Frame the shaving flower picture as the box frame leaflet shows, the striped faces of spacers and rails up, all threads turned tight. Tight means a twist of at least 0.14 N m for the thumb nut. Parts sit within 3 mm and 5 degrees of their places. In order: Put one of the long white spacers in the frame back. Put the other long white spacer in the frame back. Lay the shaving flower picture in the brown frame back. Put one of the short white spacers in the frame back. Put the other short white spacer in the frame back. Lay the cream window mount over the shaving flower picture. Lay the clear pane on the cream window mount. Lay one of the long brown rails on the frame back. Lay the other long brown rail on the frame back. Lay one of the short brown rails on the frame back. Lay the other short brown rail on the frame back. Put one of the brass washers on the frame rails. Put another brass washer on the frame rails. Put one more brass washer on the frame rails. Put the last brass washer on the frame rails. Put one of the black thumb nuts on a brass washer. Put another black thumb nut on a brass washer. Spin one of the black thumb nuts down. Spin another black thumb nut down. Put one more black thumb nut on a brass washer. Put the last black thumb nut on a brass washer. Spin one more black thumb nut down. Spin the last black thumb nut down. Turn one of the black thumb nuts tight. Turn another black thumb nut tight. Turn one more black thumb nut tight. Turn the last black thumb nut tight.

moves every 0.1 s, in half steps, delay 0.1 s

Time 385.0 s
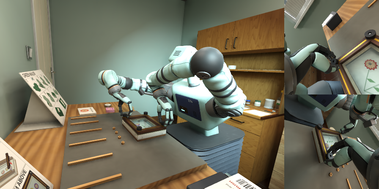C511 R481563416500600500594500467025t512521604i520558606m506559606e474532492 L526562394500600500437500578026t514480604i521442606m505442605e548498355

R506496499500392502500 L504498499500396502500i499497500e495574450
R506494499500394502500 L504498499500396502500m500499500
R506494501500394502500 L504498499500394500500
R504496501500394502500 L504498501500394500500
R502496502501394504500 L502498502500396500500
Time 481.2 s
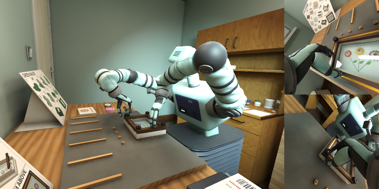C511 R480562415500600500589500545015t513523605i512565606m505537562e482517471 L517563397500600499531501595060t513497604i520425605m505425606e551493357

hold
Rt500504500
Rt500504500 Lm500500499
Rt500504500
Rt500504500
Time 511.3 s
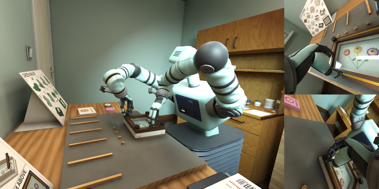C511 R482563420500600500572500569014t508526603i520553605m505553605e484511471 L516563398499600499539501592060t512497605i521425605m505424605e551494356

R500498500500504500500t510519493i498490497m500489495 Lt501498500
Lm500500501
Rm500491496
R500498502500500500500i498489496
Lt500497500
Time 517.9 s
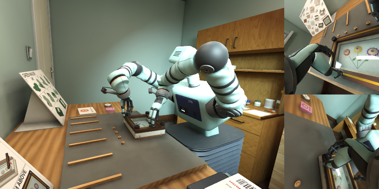C511 R482563420501600499521501598033t512516605i520562605m505562606e491503466 L517564398499600499539501592060t513497604i521425605m506424605e551494356

R500498500502434502500t500507500i500495500m500494500 Lm500502502
hold
R500498500500498500500t500506500i500495500m500494500
Rt500505500i500495500m500494500
Rt500504500i500495500m500494500
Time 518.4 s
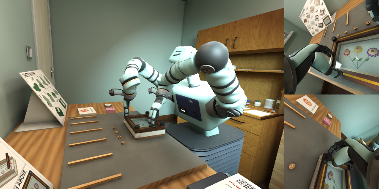C511 R482562420500600500491500600018t512524605i520556605m505554606e494499465 L517563398499600500539501592060t513497605i521425605m506424605e551494356

Rt500500499i500495500m500499499
Rt501507498i500498499m500496498
Rt502518494i499494498m500492496
Rt503525491i498491496m499489495
R500498500500508500500t502520493i499492497m499491496 Lt500496500m499502502
R500498502500548500500
R500498502500592500500
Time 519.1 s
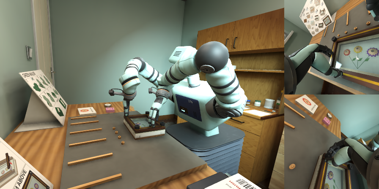C511 R482562420500600500499500600014t512527604i520553605m505553605e493501465 L517563398499600499539501592060t513497605i521425605m505424605e551494356

R500498500500610500500
R500498500500606500500
R500498502500566500500t507520493i497491497m500488495
R500498502500522500500t510521492i497489497m500488495 Lt501495500
Rt512524490i497488496m500487494 Lm500502501
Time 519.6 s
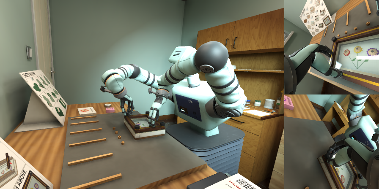C511 R482563420500600500570500571012t506528603i521553605m505553605e485510470 L516563398499600499539501592060t512497605i521425605m505424605e551494356

Rt513524490
Rt512523491 Lm500502501
Rt506511497i499494499m499494498 Lt501496500
Rt499500500i500501500m499500500
Rt499499500m500501500
Rt500499500i500502500m500502500
Rt501498500i500502500m500502500
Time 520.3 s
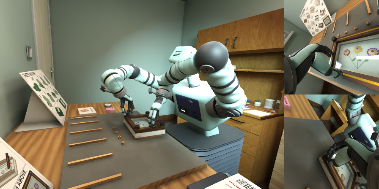C511 R482562420500600500571500570016t505526604i521554605m505554605e485510470 L517564398499600499539501592060t513497604i521425605m505424605e551494356

Rt501497500i500503500m500503500
Rt504490500i500508500m500508500
Rt505491501i499506500
Rt505494501
Lt501497501
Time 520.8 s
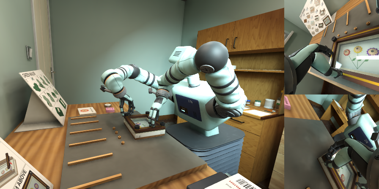C511 R482562420500600500571500570032t510517604i520561605m505562605e485510470 L517564398499600499539501592060t513497604i521425605m505424605e551494356

Rt502499500
R502500500500470500500 Lm500501502
R502500500500422500500 Lt501497500
R502498500500394500500
R502496500500388500500t501501500m500499500
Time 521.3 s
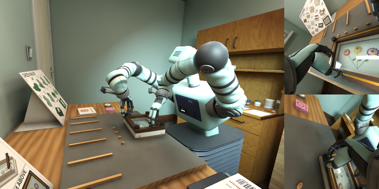C511 R482563420500600500539500592033t512516604i520562605m505562605e489506467 L516563398499600500539501592060t513497605i521425605m505424605e551494356

R502498502500416500500t501505500i500495500m500495500
R500498502500464500500
R498498500500492500500t500505500m500495500
Rt500504500i500495500m500495500 Lt501498500
Rt500504500i500495500m500495500
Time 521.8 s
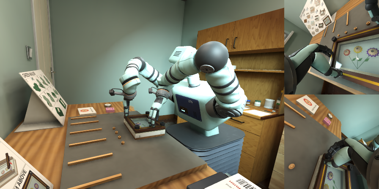C511 R482562420500600500491500600022t513522604i520556605m505556606e494499466 L517563398499600499539501592060t513497604i521425605m505424605e551494356

R502498500t500504500i500495500m500494500
Rt500504500i500499500m500494500
Rt500504499i499497499m500497499
Rt501512496i499493498m500494497 Lt501498501
Rt501516494i499491497m500493495
R500498500500532500500t501515495m500493496
R500498500500578500500t501515495i498491497m500492496
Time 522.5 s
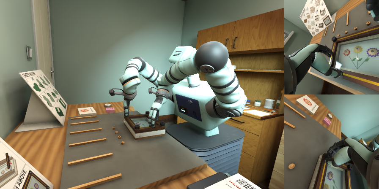C511 R482562420500600500494500600015t513526604i521553605m505553605e493500465 L517563398499600499539501592060t513497605i521425605m505425605e551494356

R500498500500606500500t503515495m500492497e463552511
R500498500500614500500 Lm500500501
R500498502502584500500t506516495i498491497m499490496
R502498500502536498500t508518494i498490497m499489496 Lt501498500
Rt510520493i498489496m499489495
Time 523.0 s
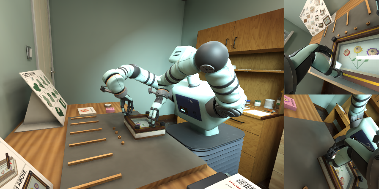C511 R482562420500600500569500573013t508526603i520552605m506552605e485510470 L516563398499600500539501592060t513497605i521425605m505425605e551494356

Rt511521492i498488496
Rt510520493
Rt505510497i499495498m499495498 Lt501499500
R500500502500502502500t499500500i499500500m500501500
Rt500499500i499501500
Rt500498500i500502500m501502500
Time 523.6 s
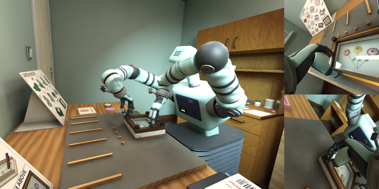C511 R482562420500600500571500570014t507526604i521553605m505552605e485511470 L517564398499600500539501592060t513497605i521425605m505425605e551494356

R500498500t501498500i500503500m500502500 Lm501500502
Rt501497500i500504500m500504500
Rt503492500i500507500m500510500
Rt504493500m500508500 Lm500499502
Rt504495501m500505500 Lt500499500
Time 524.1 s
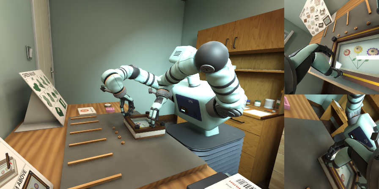C511 R482562420500600500571500570029t509519604i521560605m506561605e485511470 L517563398499600499539501592060t513497605i521425605m506425605e551494356

Ri499502500
hold
Rt501500500 L500504500
L500488498502502500500
L495474497502516500500
L489464496502538500500t500501500m500500499
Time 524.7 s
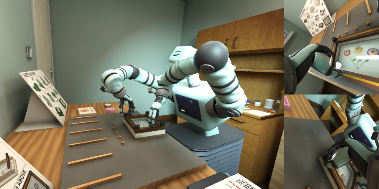C511 R482563420500600501571500570033t512517604i520562605m506562605e485511470 L516562398500600500541500591060t513496604i521425605m505424607e553492355

R507486503498498500500 L485468495502556500500
R507472503 L483480493500564500500
R514470508500482500500 L480488491500566502500
R529476513500458500500 L478494490502566502500
R544484517500442500500 L478496490500566500500
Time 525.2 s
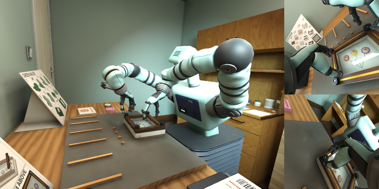C511 R483558420500600500567500574033t512517604i520562605m506562605e486507471 L511556396500600500579500561060t513497604i521425605m505424606e563493345

R548492520502436500500 L478496492500566500500
R549498522502432500500 L479498494500566502500
R551500522500432500500 L478502492500566502500
R549498522500432498500 L479504494500562500500
R549498522500432498500 L481508493502560500500
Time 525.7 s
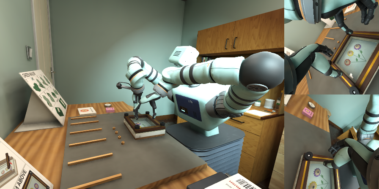C511 R497556426499600500505500600033t512517604i520562605m506562605e493495472 L504556393500600500600500495060t513497604i521425605m505424606e573505332

R549498522500434500500 L485510495502550500500
R546498520500436500500 L487512496500536502500
R538500518500448500500 L494510499500522502500
R525502514500464500500 L498504502
R516502509500480498500
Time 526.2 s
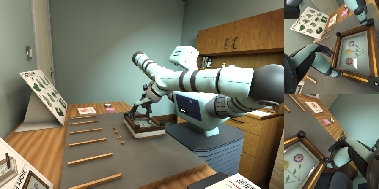C511 R508557430499600500453500588033t512517604i520562605m506562605e496490474 L501559391500600501592501461060t513497604i521425605m505424606e575510329

R507500505502492498500
hold
hold
hold
hold
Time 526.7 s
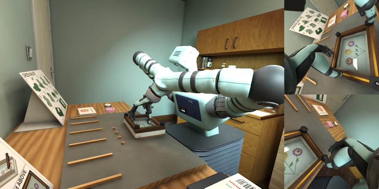C511 R510557431500600500444500583033t512517604i520562605m506562605e497489474 L501560391500600501592501461060t513497604i521425605m505424606e574510329

hold
R501498504 L501498504
hold
R501498504
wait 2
R500508502 L502510502498500498500
R500518502 L502522502
R501522504 L502520502
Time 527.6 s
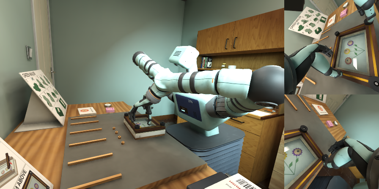C511 R510559431500600500444500583033t512517604i520562605m506562605e496491473 L501562391500600500592500461060t513497604i521425605m505424606e573511329

R501522504 L502512502
R502512502498500500500 L502510502
L502514502
hold
hold
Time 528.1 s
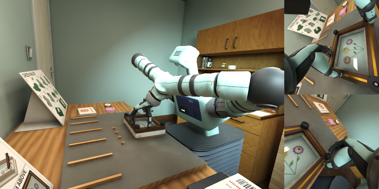C511 R510562431500600500444500583033t512517604i520562605m506562605e494493472 L501564392499600500592500461061t512497604i521425605m505424605e573512329

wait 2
R498498500 Lt500499500
hold
R500496500
R500496500
Lt501498501m501500502
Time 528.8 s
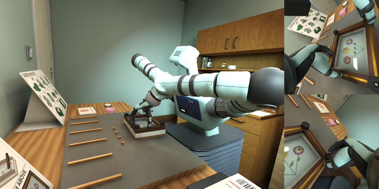C511 R510563431500600500444500583033t512517604i520562605m506562605e494493472 L501564392499600500592500461061t512498604i521425605m505424604e573512329

hold
Rt500505500i500496500m500495500
hold
Ri500496500m500495500
Rt500504500i500496500m500495500
Rt500504500i500496500m500495500
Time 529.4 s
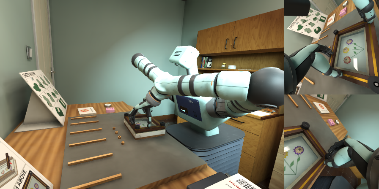C511 R510562431500600500444500583024t512521604i520558605m506557605e494493472 L501563392499600500592501461060t513497605i521425605m506425605e573512329

Rt500504500i500496500m500495500 Lt500498500
Rt500504500i500495500m499500500 Lm500499502
Rt500499500i500495500m500501500
Rt501503499i500499500m500497499
Rt501510497i499497499m500493498
R500498500500524500500t501511497i499497498 Lm500499501
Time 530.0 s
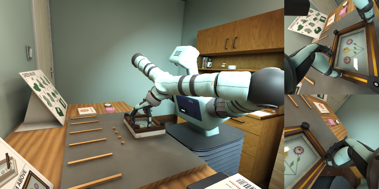C511 R510562431500600500444500583018t512523605i520553606m505555606e494493472 L501563392499600500592501461060t513497605i521425605m505424605e573512329

R500498500500568500500t501512497i499495498e477536494 Lt500497500
R500498500500598500500
R500498502500604500500t501512496i499494498m499493497
R500498502500604498500t502513496m499491497 Lt501497500
R500498502500606498500t502511497m500492497
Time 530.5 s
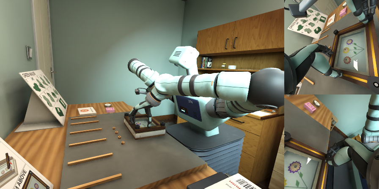C511 R510562431500600499516501599015t512526604i520553605m505554606e485506475 L501563392499600500592501461061t512498604i521425605m506424605e573512329

R500498500500606500500i499495499m500493497
R500498500500606500500
R500498500500606500500i499494498
R498498500502606500500t502513496i499493498m499492497
R498498500500606498500t503514495i499492497m499491496
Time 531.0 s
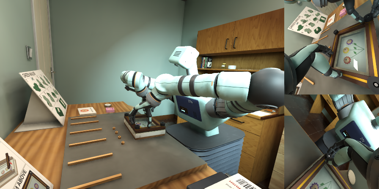C511 R510562431499600499588501548015t512526604i520554605m505554605e476522487 L501564392499600500592501461061t512498604i521425605m505424605e573512329

R500498500500606498500t504515495
R500498500500606500500
R500498498500608500500
R500496498498582498500 Lt502496501
R500496500498538500500e506492532
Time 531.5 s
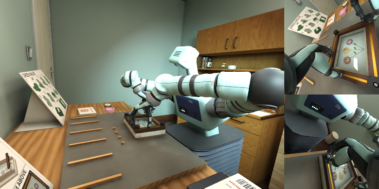C511 R510563431500600501587500450013t509527604i521553605m504553605e474530510 L501564392499600500592501461061t512497604i521425605m505424605e574512329

R502498500500510500500t508514495i498491497
Lm500498501
hold
Rt505508498i499496499m500497499
Rt499500500i500501500m500500501
Rt500499500m500501500 Lt502496500m500498502
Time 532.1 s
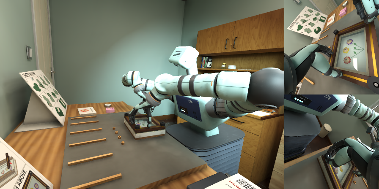C511 R510562431501600500577499436013t508527603i521553605m504552604e475529514 L501563392499600500592501461060t512497605i521425605m505424605e573512329

Rt500499500i500502500m500502500
Rt501498500i500502500m500502499
Rt501498500i500503500m500503500
Rt503492500i500507500m500507500
Rt504492501m500507501
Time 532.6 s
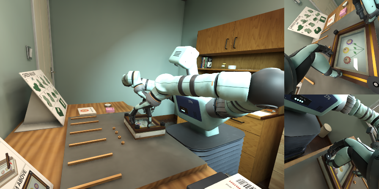C511 R510562431500600500577500436020t508523604i521557605m505555604e475529514 L501563392499600500592501460060t513497604i521425605m505424605e573512329

Rt504494501i499504501m501506501 Lm500499501
hold
hold
R500498500500470502500
R500498500500442502500
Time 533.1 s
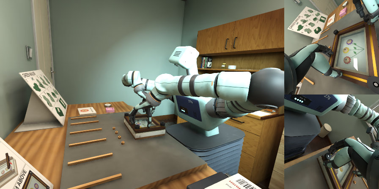C511 R510562431500600500579500439033t512516605i520562606m505562605e475529514 L501563392499600500592501460060t512497604i521425605m505424605e573512329

R500500500500432500500
R502500500500436500500t501504500i500495500m500497500
R502498500500462500500t501507500i500493500m500494500
R500498502500488500500i500493500
Rt500505500i500493500m500494500
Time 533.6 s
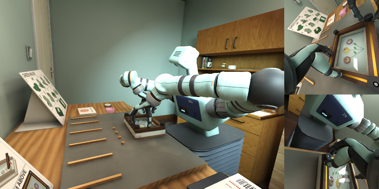C511 R510562431500600500599500484022t513522605i520556606m505557606e473529503 L501563392499600500592501460060t513497604i521425605m506424605e573512329

Rt500505500i500493500m500494500
Ri500493500m500494500
Rt500499500i500498499m500496500
Rt500509497i499493497m500496498
Rt501518494i498489496m499493496
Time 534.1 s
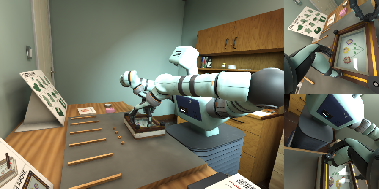C511 R510562431500600500599500484017t513523605i521552606m506553606e473529503 L501563392499600500592501460060t513497604i521425605m505424605e573512329

Rt502524491i497486495m499490494
R500498500500508500500 Lm500500502
R500498500500548500500i497486495m500490496 Lt502497501
R498498500500592500500
R498498500500612500500t504523491
R500498498500608498500
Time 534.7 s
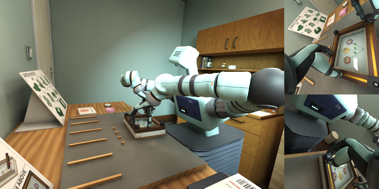C511 R510562432499600500587501450013t509526604i521550606m506553605e474529511 L501563392499600500592501460060t513497605i521425605m505424606e573512329

R500496498498566498500t510522492m499487494
Rt514521492 Lm500500501
R500496498500504500500 Lt503498500
R500496500500502500500t516522492 Lm500500501
hold
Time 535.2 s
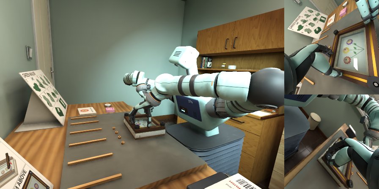C511 R510563431500600500551500414011t506527603i522550606m506552605e476527520 L501563392499600500592501460060t513497605i521425605m505424605e573512329

Rt512517494i497490496m499492496
R500498500t504506499i499496499m500497499 Lt502497500
Rt499500500i500501500m500501500
Rt500499500i500501500m500501500
Rt500498500i500502500m500502500 Lm500500501
Rt501498500i500502500m500502500
Rt502494500i500507500m500505500
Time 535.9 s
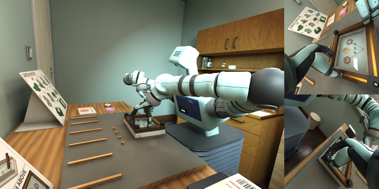C511 R510562431500600500551500414016t505524604i522552606m506554605e476527520 L501563392499600500592501460060t513497604i521425605m505424605e573512329

Rt505491500i498512499m500508500
Rt505493501i498509500 Lm500500501
Rt505496501
Ri499501500
R500498500500492500500 Lt503498500
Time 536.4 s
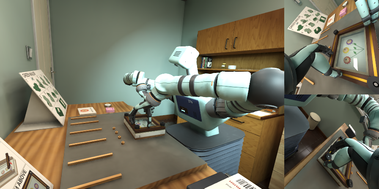C511 R510562431500600500550500414034t511516605i520563606m506562605e476527520 L501563392499600500592501460060t513497604i521425605m505424605e573512329

R500498500500452500500
R500500500502410502500t501501500
R500500500500390500500
R502498498500386500500
R502498500500386500500
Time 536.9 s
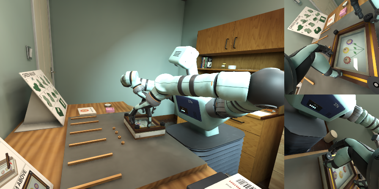C511 R510563431500600500594500465033t512516605i520563606m506562605e474529509 L501564392499600500592501460060t513497604i521425605m505424605e573512329

R500498500500394500500t500504500i500497500m500497500 Lt502498500
R500498500500434502500t500506500i500494500m500494500
hold
R500498502500496502500t500505500i500494500m500494500 Lt501498501
Rt500505500i500494500m500494500 Lt501499501
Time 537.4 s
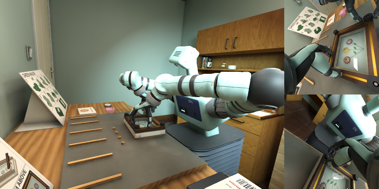C511 R510562431500600500596500526023t513522605i520557606m506557606e474525493 L501564392499600500592501460060t514496604i521425605m505424605e573512329

Rt500505500i500494500m500494500
Rt500501500i500494500m500499500
Rt500506498i500497499m499497498 Lt501499500
Rt501516495i499493497m499492496
Rt502521492i498491496m499490495 Lt500499500
R500498500500508500500t502519493m500491496
R500498500500548500500i498490497m500491497
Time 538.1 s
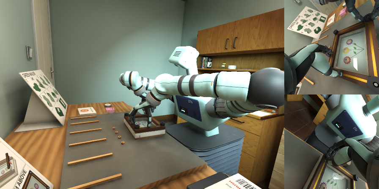C511 R510562431500600500596500527014t513526604i520553605m505553605e474525492 L501563392499600500592501461060t513497604i521425605m505424605e573512329

R500498500500592500500
R500498500500612498500t503519493i498489496m499490496 Lm501501502
R500498500500606498500t506522492i498489496m499487494 Lt500499501
R500498498500566498500t510524490i497487495m499486493
R500498500498524498500t512524490
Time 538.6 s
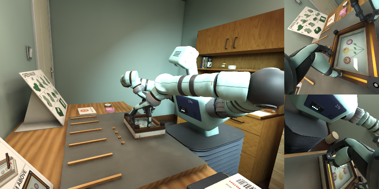C511 R510563431500600500587501451012t506528603i521552605m505552605e474530510 L501563392499600500592501461060t513497605i521425605m505424605e573512329

Rt514524490i496487495
Lt499500500m500500501
Rt512518494i497489496m500490496 Lt499500499
Rt504506499i500496499m500497499
Rt499500500i501500500m500501500
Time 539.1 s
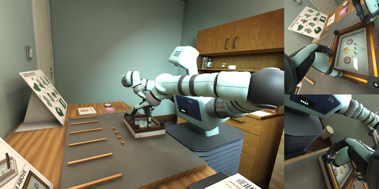C511 R510563431500600499582499443011t505528603i520552605m505551605e474530513 L501563392499600500592501461060t513497605i521425605m506424606e573512329

Rt500499500i500501500m500501500 Lm500500501
Rt501499500i500502500m500502500 Lt499500500
R500498500t501498500i500502500m500502500
Rt502494500i500506500m500505500 Lm501500501
Rt506489500i499510499m500509499
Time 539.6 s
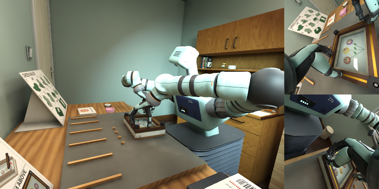C511 R510562431500600499582499443017t504525603i522554605m505555605e474530513 L501563392499600500592501461060t513497604i521425605m505424605e573512329

Rt506491501i499507500m500506500
Rt506495501i499504500
hold
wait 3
R502498498
Lt498500501
